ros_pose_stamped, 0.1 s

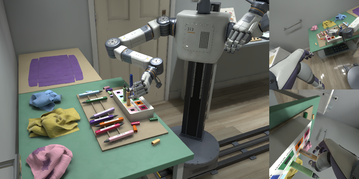R 596 -209 916, 61 -71 -35, 74 67 -4, 15, tips 15 25 124, 15 68 125, 6 42 72, -10 41 65, -21 39 59. L 412 212 1163, -19 -9 -98, -87 47 12, 96, tips 15 12 123, 21 -106 124, 4 -106 125, -13 -107 122, -28 -104 102. Base. Camera 1511 245 1456, -81 -38 -45, -42 91 0
right_pose: {position: {x: 0.5956, y: -0.2092, z: 0.9156}, orientation: {x: 0.324, y: 0.756, z: -0.247, w: 0.512}}
right_gripper: {position: 0.0149}
right_thumb: {thumb_x: 0.0150, thumb_y: 0.0255, thumb_z: 0.1243}
right_index: {index_x: 0.0148, index_y: 0.0684, index_z: 0.1253}
right_middle: {middle_x: 0.0064, middle_y: 0.0423, middle_z: 0.0721}
right_ring: {ring_x: -0.0101, ring_y: 0.0407, ring_z: 0.0654}
right_little: {little_x: -0.0212, little_y: 0.0389, little_z: 0.0594}
left_pose: {position: {x: 0.4118, y: 0.2118, z: 1.1627}, orientation: {x: 0.514, y: -0.851, z: -0.010, w: 0.105}}
left_gripper: {position: 0.0960}
left_thumb: {thumb_x: 0.0150, thumb_y: 0.0120, thumb_z: 0.1231}
left_index: {index_x: 0.0211, index_y: -0.1056, index_z: 0.1242}
left_middle: {middle_x: 0.0040, middle_y: -0.1062, middle_z: 0.1253}
left_ring: {ring_x: -0.0125, ring_y: -0.1069, ring_z: 0.1215}
left_little: {little_x: -0.0281, little_y: -0.1044, little_z: 0.1022}
base: {forward: 0.0000, left: 0.0000, turn_left: 0.000}

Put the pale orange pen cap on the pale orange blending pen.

right_pose: {position: {x: 0.5972, y: -0.2066, z: 0.9597}, orientation: {x: 0.323, y: 0.759, z: -0.245, w: 0.509}}
right_thumb: {thumb_x: 0.0150, thumb_y: 0.0254, thumb_z: 0.1243}
right_index: {index_x: 0.0147, index_y: 0.0685, index_z: 0.1253}
right_middle: {middle_x: 0.0059, middle_y: 0.0427, middle_z: 0.0729}
right_ring: {ring_x: -0.0101, ring_y: 0.0407, ring_z: 0.0653}
right_little: {little_x: -0.0209, little_y: 0.0390, little_z: 0.0596}
left_pose: {position: {x: 0.4117, y: 0.2120, z: 1.1624}, orientation: {x: 0.515, y: -0.851, z: -0.010, w: 0.105}}
base: {forward: 0.0000, left: 0.0001, turn_left: 0.000}
